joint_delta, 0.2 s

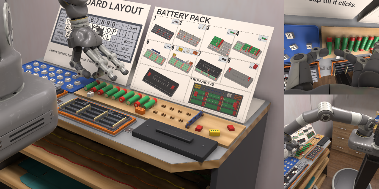R joints -45 69 -29 65 0 68 93, 664 275 50, 0 -23 -97, -2 -97 23, 15, tips 0 -20 158, 30 124 157, 0 18 160, -30 125 157. Torso joints 829. Base. Camera -289 -550 589, 76 49 -43, 55 -83 2

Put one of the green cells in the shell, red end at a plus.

R505502506503510487499501t500500500i500500500m500500500r500499500 B500500500
